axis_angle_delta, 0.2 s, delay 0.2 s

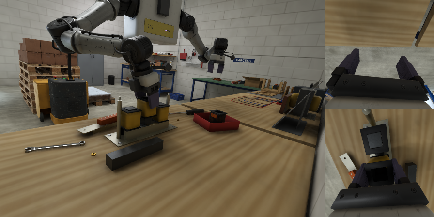R 489 -291 115, -5 32 -95, 99 17 0, 56. L 249 373 228, 0 0 -100, 0 -100 0, 94. Base. Camera 962 -583 252, -77 58 -27, 58 81 10

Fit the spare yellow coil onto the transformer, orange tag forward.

right position: 0.0 0.0 -3.0; gripper: 7.4
left position: 0.0 0.0 0.0
base: 0.0 0.0 0.0
